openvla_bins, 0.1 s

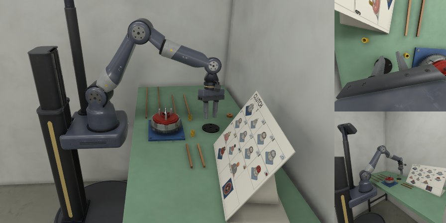R 195 18 1190, 0 97 23, -91 9 -39, 34. Base. Camera 653, 0 -90 -44

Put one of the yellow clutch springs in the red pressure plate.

143 135 127 125 141 131 78 128 128 128
